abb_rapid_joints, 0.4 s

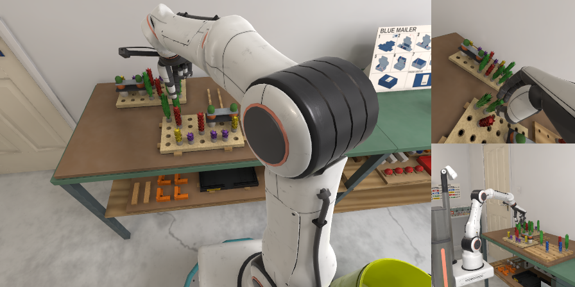R joints -25 12 90 -34 53 20, 666 240 185, -1 0 -100, 100 0 -1, 17, tips 21 47 176, 34 85 178, 9 85 178, -14 60 80, -31 60 72. Torso joints 326. Base. Camera 19 149 629, 65 -7 -76, -10 -100 0
MoveAbsJ [-24.6,11.9,90.0,-34.0,53.3,20.3], vmax, fine, tool0;
g_MoveTo 17.0;
Set_thumb [21.4,46.6,176.4];
Set_index [33.8,84.9,178.1];
Set_middle [9.2,84.8,177.5];
Set_ring [-14.1,60.1,79.6];
Set_little [-31.2,59.6,71.9];
Set_torso [325.9];
Set_base [0.0,0.0,0.0];

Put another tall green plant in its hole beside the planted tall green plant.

MoveAbsJ [-24.6,12.0,91.1,-34.2,51.9,21.4], vmax, fine, tool0;
g_MoveTo 14.2;
Set_thumb [21.4,47.1,176.4];
Set_middle [9.2,84.8,177.4];
Set_ring [-14.3,60.5,79.4];
Set_little [-30.6,59.6,71.8];
Set_base [0.1,0.1,0.0];
